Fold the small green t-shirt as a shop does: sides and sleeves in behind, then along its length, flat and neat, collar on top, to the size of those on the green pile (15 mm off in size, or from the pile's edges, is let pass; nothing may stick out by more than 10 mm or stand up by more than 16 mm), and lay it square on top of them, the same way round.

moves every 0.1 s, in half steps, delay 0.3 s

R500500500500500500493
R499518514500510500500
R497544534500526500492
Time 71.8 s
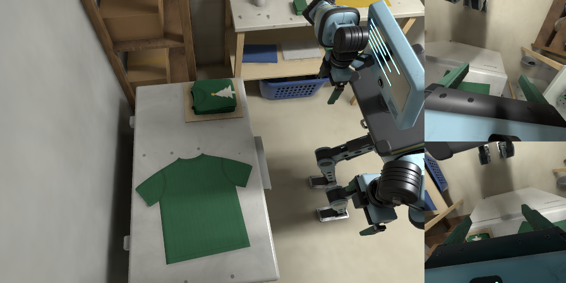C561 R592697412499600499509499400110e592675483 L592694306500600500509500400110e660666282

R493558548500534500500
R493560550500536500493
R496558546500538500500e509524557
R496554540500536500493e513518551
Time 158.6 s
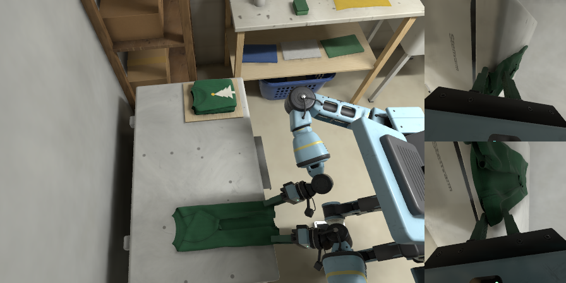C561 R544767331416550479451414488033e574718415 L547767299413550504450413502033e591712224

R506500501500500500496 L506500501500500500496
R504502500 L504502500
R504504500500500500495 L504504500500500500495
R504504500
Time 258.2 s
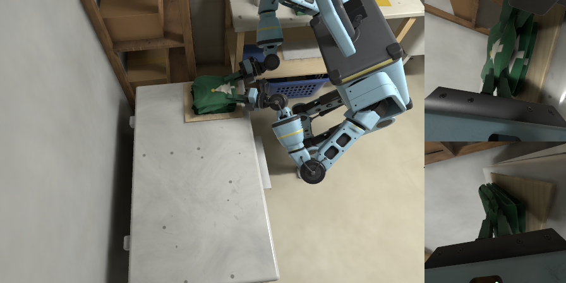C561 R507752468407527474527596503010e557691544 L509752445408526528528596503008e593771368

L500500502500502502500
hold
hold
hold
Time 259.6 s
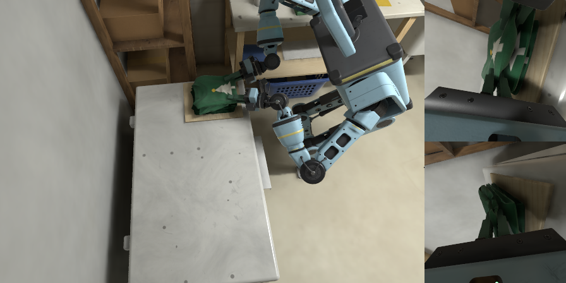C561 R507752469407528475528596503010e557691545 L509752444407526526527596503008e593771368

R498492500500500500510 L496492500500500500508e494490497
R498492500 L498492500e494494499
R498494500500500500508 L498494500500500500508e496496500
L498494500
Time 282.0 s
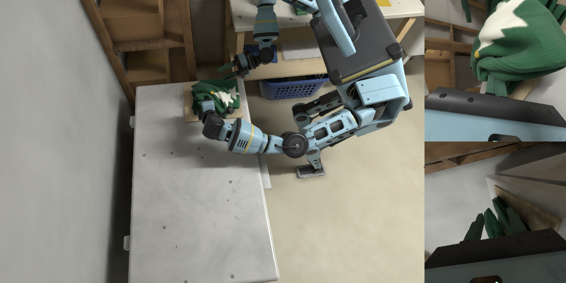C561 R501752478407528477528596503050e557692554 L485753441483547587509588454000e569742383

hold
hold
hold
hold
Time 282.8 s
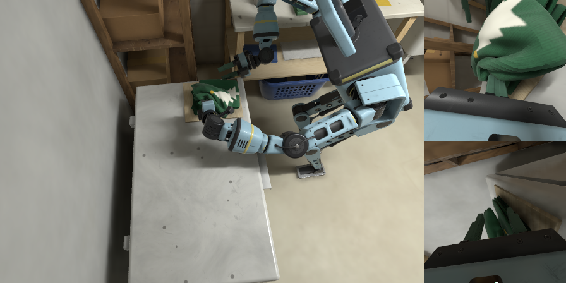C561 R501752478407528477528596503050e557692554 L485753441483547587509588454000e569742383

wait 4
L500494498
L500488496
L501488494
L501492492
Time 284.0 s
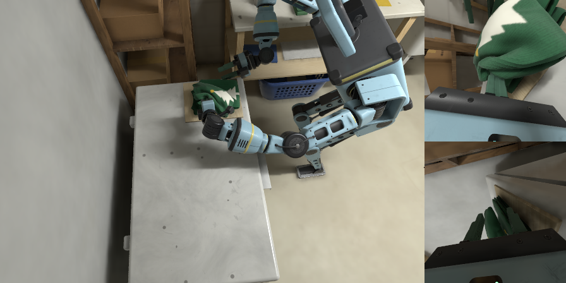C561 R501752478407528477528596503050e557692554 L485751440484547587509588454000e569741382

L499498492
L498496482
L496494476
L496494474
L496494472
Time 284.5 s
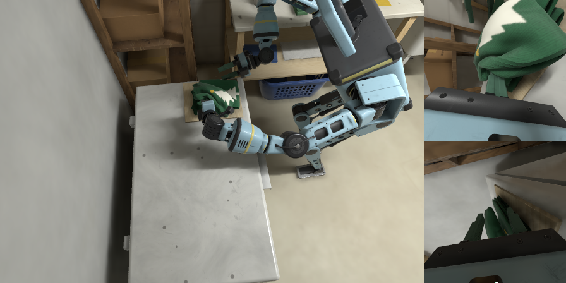C561 R501752478407528477528596503050e557692554 L485751439484547587509588454000e569741382

L497492470500500500510
L497490468
L499488468500500500525
L501490470
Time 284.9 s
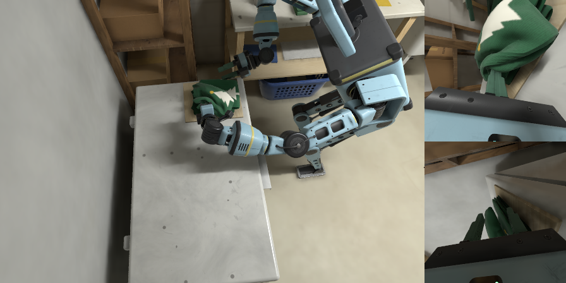C561 R501752478407528477528596503050e557692554 L484750433484547587509588454000e569739382

L502490472500500500540
L502490476
L502492482
L501498490
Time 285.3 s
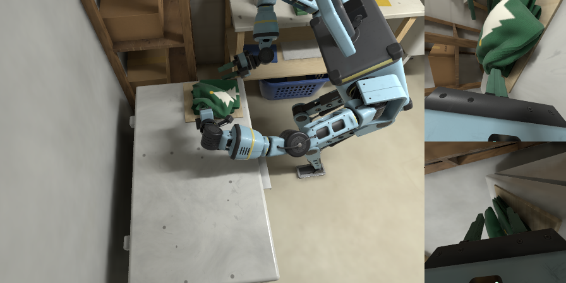C561 R501752478407528477528596503050e557692554 L484747425484547587509589454006e569736381

hold
hold
hold
R506498519500500498500 L504486502494494497500e510494481
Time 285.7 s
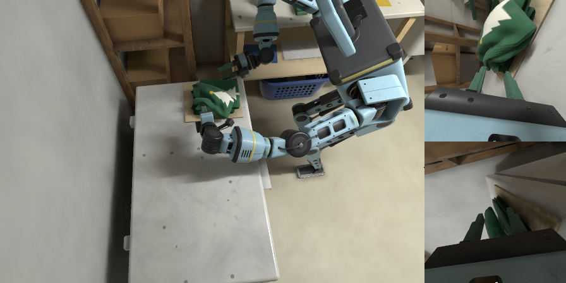C561 R501752478407528477528596503050e557692554 L484746422484546587508589454040e569735380

R515494537498500496497e510500547 L508472505490486497503e519492462
R518490542495504492500e511502555 L511466507490484497500
R517490538491508485500e512504551 L511470507490484497500
R517486532489510483500 L509476507490484497500
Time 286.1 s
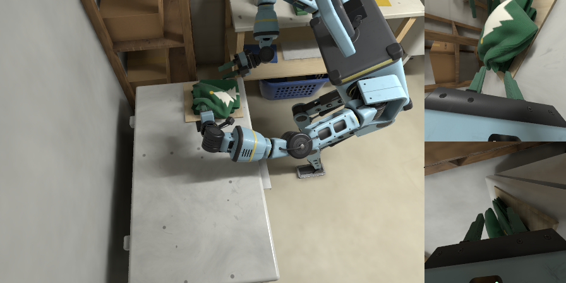C561 R502751481407529477529596503049e558691555 L485744422481549585511587452040e570734379

R518484528488510481500 L509478507490484497504
R520480526486510481500e518498544 L511484509489482493500
R520476526486510481497e516510548 L511484511489482491500
R520476528488510479500e520498542 L511486513489482491500
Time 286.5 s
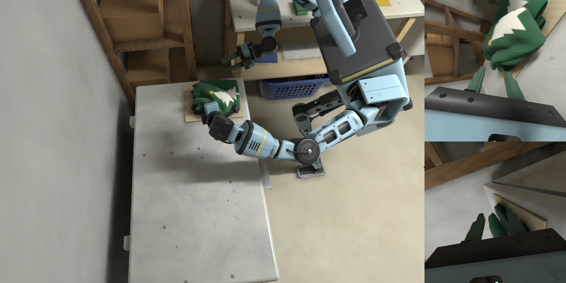C561 R506749489409537480539592495047e561691566 L487738424472556578520583447044e574732371

R520476526488510479500e523490536 L511486513489482491503
R520476522486512481500e517500534 L513486515489482491500
R518478522486512481500e513512533 L513486517489482491500
R518482526488514479500e514508527 L512488519489482489500
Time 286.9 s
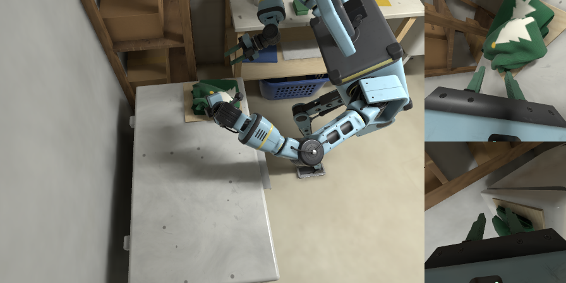C561 R511743495415549482552584482044e565690576 L489735427466565568533576444047e576729368

R518484528490518479497e510506521 L512490521489480489500
R516482525490520481500e509502515 L512488523489480491500
R516484527490522481500e507506515 L512490521489480491503
R516484527490522481500e503512512 L512492521489480489500
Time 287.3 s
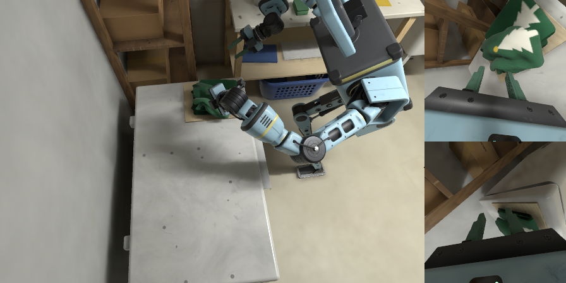C561 R515739500421560485561572468044e569691583 L492732430462573556546568443047e576724368

R518484528490520479500e503516516 L514492523489480489500
R518486526490520479500e503510512 L514494523487480489500
R516486525490522481497e503508510 L512496523487480489500
R516486523490522481500 L512496523487480489500
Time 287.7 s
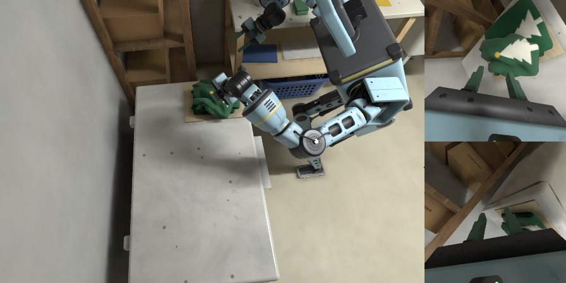C561 R519735506429570492565559452041e570693587 L495729435460581543560559446050e574718370

R516486523490522479500 L512498521489480489503
R514484521490520481500e503504506 L510498519489480489500
R516488521490520481500e497516506 L510502519489480489500
R516490521490522479500e498512504 L510500521493480487500
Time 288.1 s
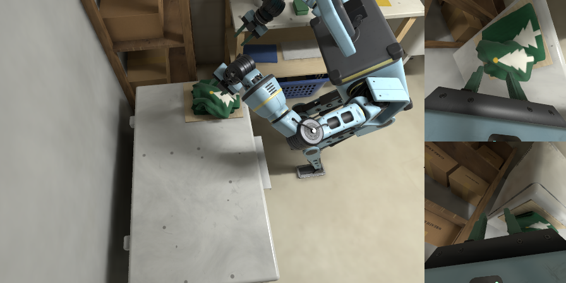C561 R522732512440580496564545437038e571695589 L498729440461588529573548451050e572712376

R514490519490522479500 L510502521495480486500
R515490517490520481497 L512502519497480486500
R515490515490520481496 L512502519497480486504
R515492515492520481500 L510502519497480484500
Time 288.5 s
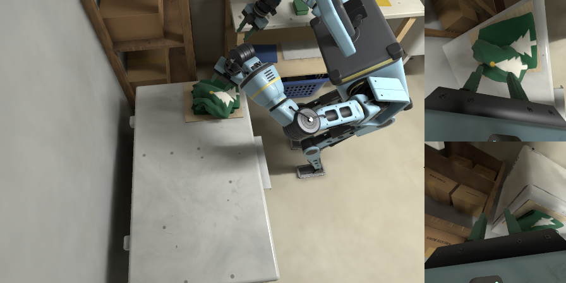C561 R526729517453588498558529424038e571697591 L500729445466593517584538461053e569707383

R513494515494522481500 L510502521497480484500
R513494513496522482500 L508502519497480486500
R513494511498522482500 L508502519497482488500
R513494511498522482500 L510500519497482488500
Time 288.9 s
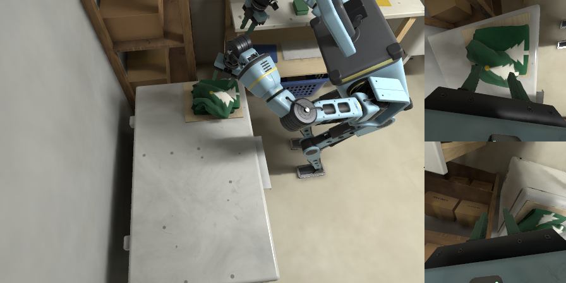C561 R529727520466594497549515414034e572697592 L502729449475596511593527474057e567705391

R513496511497522484497 L510500519497482486503
R511496511499520484500 L509502517497482486500
R511496509499520484500 L507504517497482488500
R509496507499520484500 L507502517497482488500
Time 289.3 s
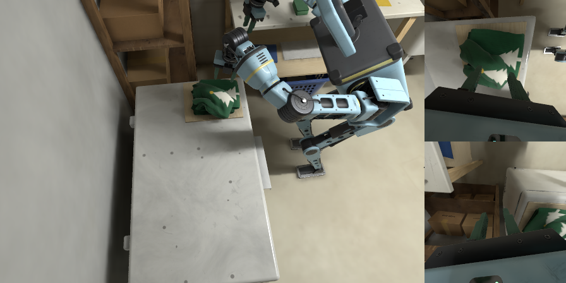C561 R532726523479598499534507406034e572696591 L505729453484599506598516488057e565703399

R509496507499520484500e500492496 L507500517497484488500
R509498507497518484500 L507502517497484488500
R510498505497516486500 L507502515497486490503
R506500503499510492500 L503502508499492494500
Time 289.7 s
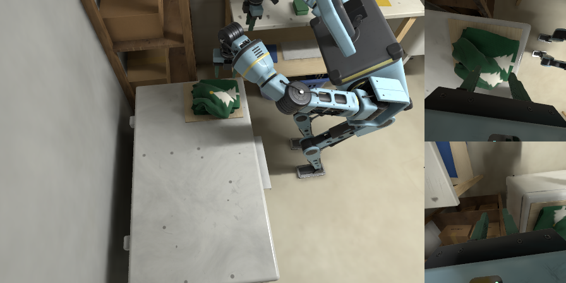C561 R534725525492600501520503402031e572695590 L506730457494600502600506501060e564702407

R502498500500504498500
hold
R500500500
hold
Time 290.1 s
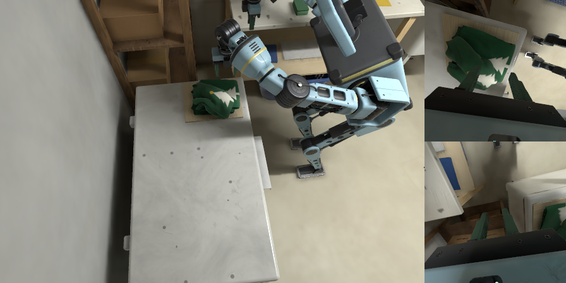C561 R536725526500600500510500401031e572695590 L507730459500600500600500510063e564701414

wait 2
B501500500
B509500500
B523500500
B538500500
B549500500
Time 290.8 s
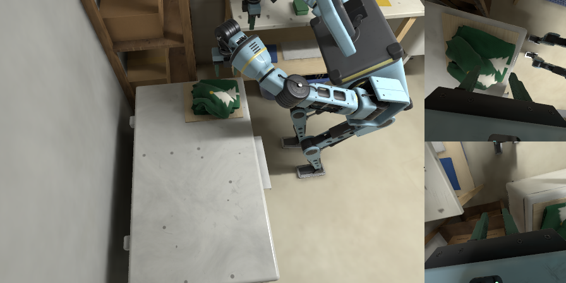C561 R536725526500600500510500401031e572695590 L507730459500600500600500510063e563701414

L494504499 B553500500
B550500499
B541500499
B526500500
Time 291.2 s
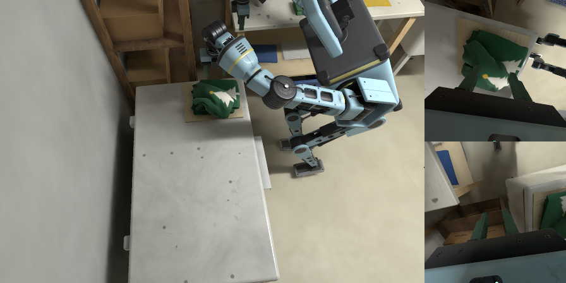C561 R521725524500600500510500401031e557695589 L492730458500600500600500510063e548701412

B510500500
hold
hold
hold
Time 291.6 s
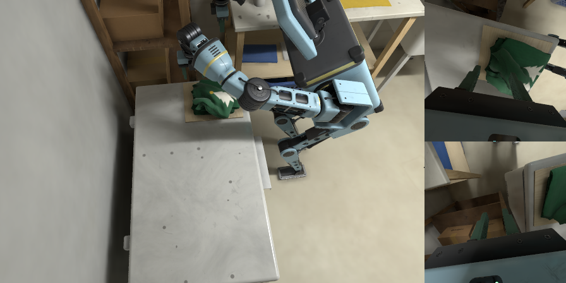C561 R501725523500600500510500400031e538695587 L473730457501600500600499509063e530701411

hold
hold
hold
hold
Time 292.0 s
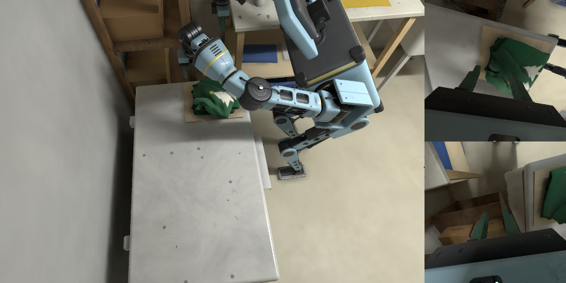C561 R503724523500600500510500401031e539695587 L474730457500600500600500509063e530701411

hold
L498508502500500498496
L496516504501500494494
L494522505501500492500
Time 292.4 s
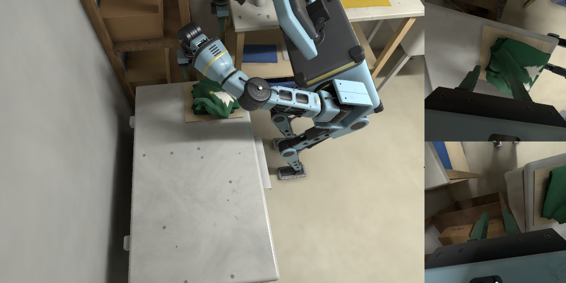C561 R503725523500600500510500400031e539695587 L474730457500600500600500509063e530701411

L492526505501500490497
L492532505501500488500
L494536505501500488500
L498536506501500488500
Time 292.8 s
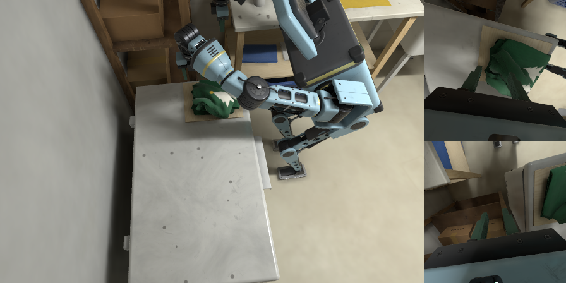C561 R503725523500600500510500400031e539695587 L473733458504600501599496509057e530703414

L500538504501498488495
L500538504501500492500
L500538504501500494500
L502534502500500496500
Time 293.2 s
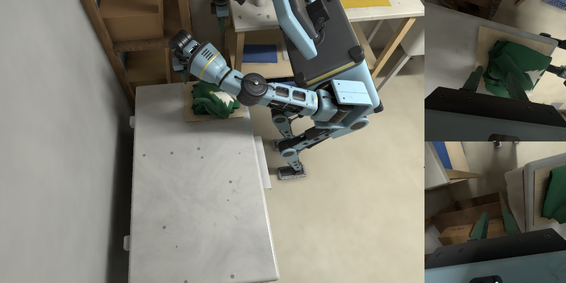C561 R503725523500600500510500400031e538695587 L472740459513599502599487509054e529707421

L502528500500500496495
L502524500500500496500
L502520502
L500510500
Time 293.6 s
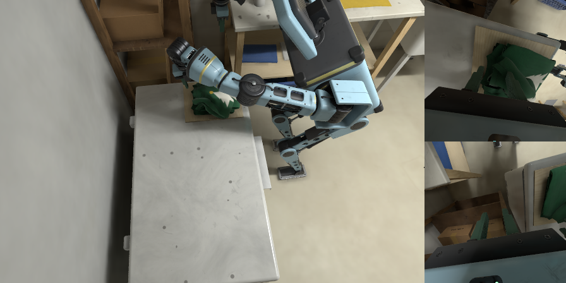C561 R503725523500600500510500400031e538695587 L472748460519598502598481510049e528711423

hold
hold
hold
R502500500 L502502500
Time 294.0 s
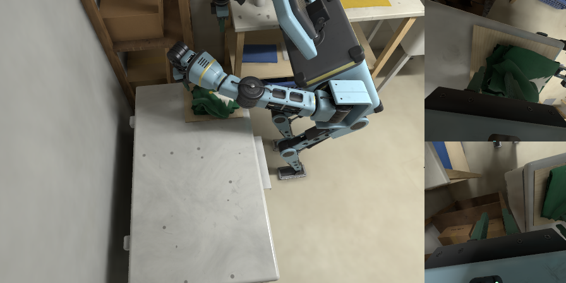C561 R503725523500600500510500400031e538695587 L472753460521598502597479509044e528714423

R506500501 L506502501 B502500500
R512500501 L510500501 B505500500
R514500501 L514500501 B508500500
R518500502 L520500502 B510500500
R524500502 L524500502e499498466 B512500500
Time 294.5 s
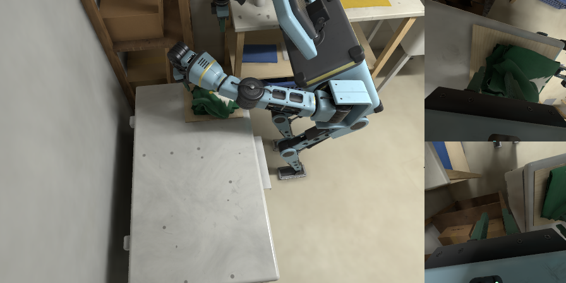C561 R503725523500600500510500401031e538695588 L473753459520598502597480510044e527714421

R526500502 L526500502e499500470 B513500500
R528500502 L528500502e499506470 B514500500
R528500502 L530502503 B515500500
R528500502 L530500503 B515500500
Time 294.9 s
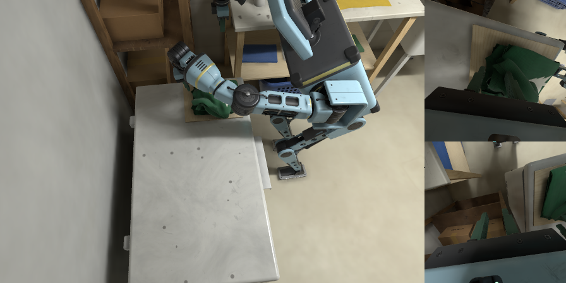C561 R503725523500600500510500400031e535695590 L473752459520598502597480510044e521715412

R528500502 L528498502 B514500500
R526500502 L526500502500500498500 B512500499
R522500502 L522500502 B511500499
R520500502 L520500502 B509500500
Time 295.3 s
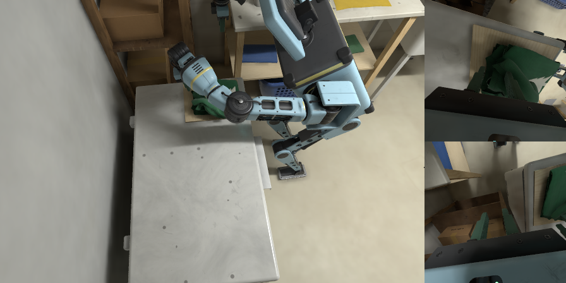C561 R503725523500600500510500400031e531695591 L472753460520598502597480510044e516716407

R514500501 L514500501 B507500500
R508500501 L508500501 B504500500
hold
R502500500 L502500500
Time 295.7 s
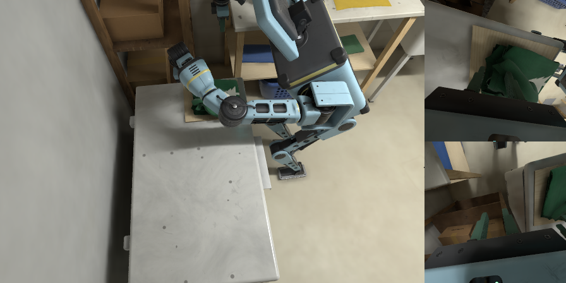C561 R503725523500600500510500400031e528695592 L473753460521598502597479509044e511717403

hold
hold
hold
L502504498501500486500e499496512
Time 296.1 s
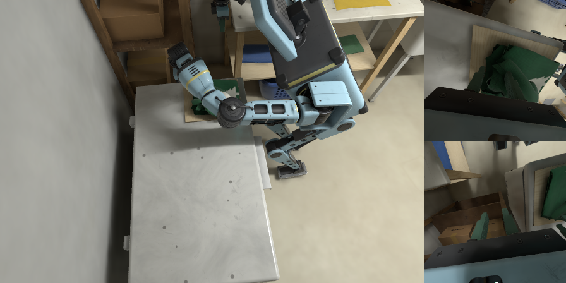C561 R503725523500600500510500400031e527695593 L473753460521598502597479509044e510718402

L502506498502500472500e500492528
L502506498503500468500e499492536
L502506500502500470500
L502506500502500472500e500488546
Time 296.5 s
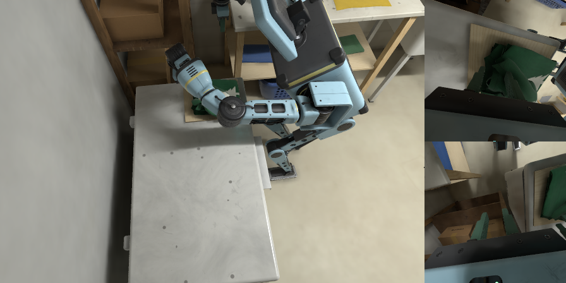C561 R503725523500600500510500400031e527695593 L473753459528596503595472509044e510717403

L504504500502500478493e503472540
Re500500500 L502500500501500488500
L504500500500500496488e504492500
L504500498e500488494
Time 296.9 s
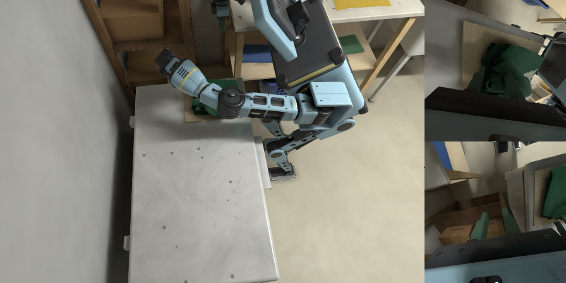C561 R503725523500600500510500400031e527695593 L473754459549587505587451509044e510716413

L504492498500500502493e501484492
L506498500
L504498500500500500492
L504498500
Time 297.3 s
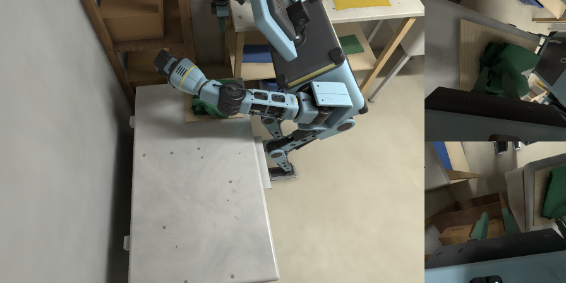C561 R503725523500600500510500400031e527695593 L474754459551586505585448508024e510712415

L504498500500500500494
L504498500
L504498500500500500497
L504498500
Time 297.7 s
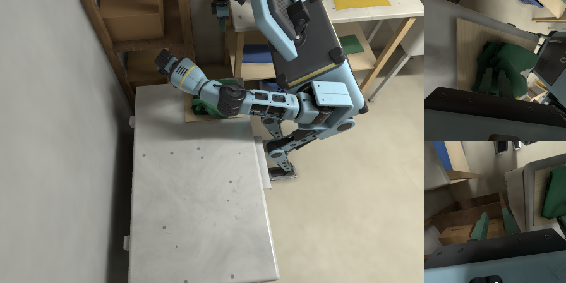C561 R503725523500600500510500400031e527695593 L475753460551586505585448508008e511712413

L504498500500500500504
hold
hold
L500500500500500500495
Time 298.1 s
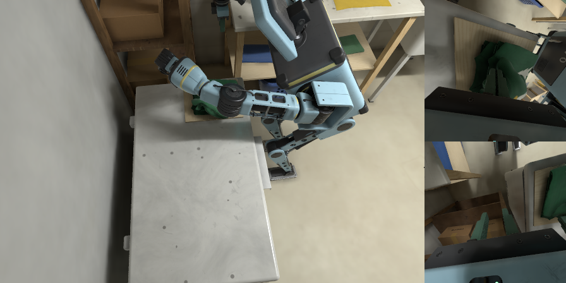C561 R503725523500600500510500400031e527695593 L476753460551586505585448508002e511711413

hold
hold
hold
hold
hold
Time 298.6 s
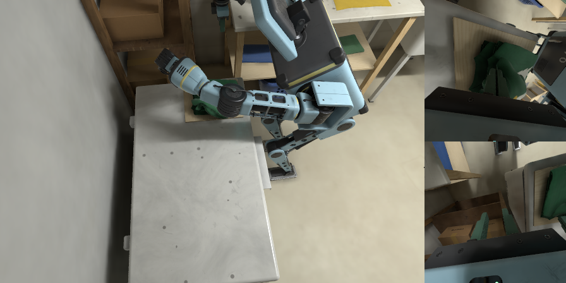C561 R503725523500600500510500400031e527695593 L476753460551586505585448508002e511711412

L502492500500500504500
L506482499499500508500e506476480
L506474495499500510500e508462479
L506470495499498510500e510462479
L508466497499498512500
L508470495499500512500
